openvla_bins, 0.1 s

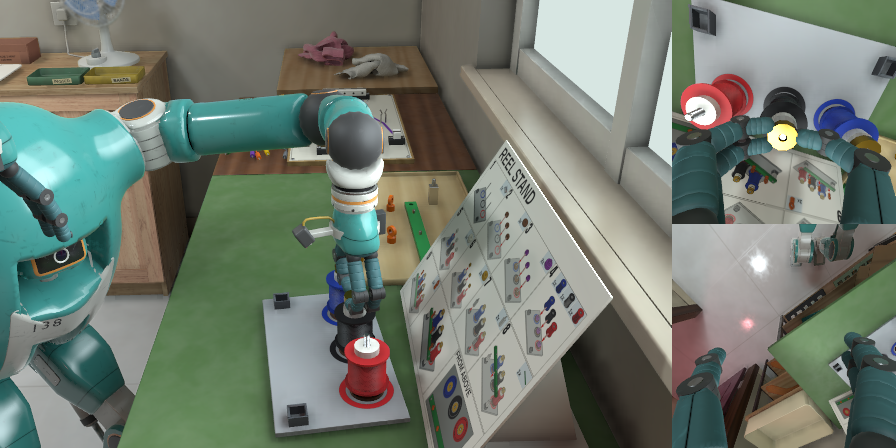R -348 32 710, 2 89 46, 54 -39 74, 126, tips 0 -75 146, 12 74 147, -12 74 147. L 25 108 963, 1 90 44, -31 -41 86, 20, tips 0 20 129, 12 -17 130, -12 -18 130. Base. Camera 628, -2 -89 -46

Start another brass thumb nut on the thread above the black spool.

128 128 128 128 128 128 255 128 128 128 128 128 128 128 128 128 128 128 128 128 129 129 11 128 128 128 128 128 128 128 128 128 128 128 128
